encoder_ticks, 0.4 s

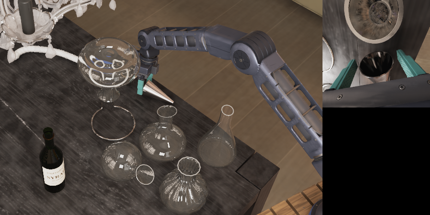R joints -11 61 3 63 8 63 -27, 1014 160 36, -15 14 -98, 57 -79 -20, 85. Camera -244 977 1633, 53 -39 -75, -51 -86 8
1917,2742,2080,2767,2143,2764,1736,85

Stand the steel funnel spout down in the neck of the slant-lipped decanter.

1917,2742,2080,2767,2143,2764,1736,45
